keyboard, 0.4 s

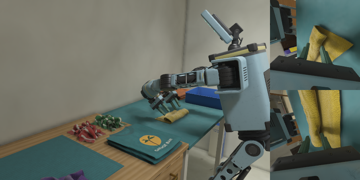R 346 520 1587, 45 66 -60, -52 74 43, 36. L 239 519 1456, 69 66 -30, -53 74 41, 36. Base. Camera 1381, 0 24 97, 100 -2 0

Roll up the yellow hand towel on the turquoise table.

R> d2 r11 s1 i9 j11 z8 L> d3 r10 s2 i9 j11 z8
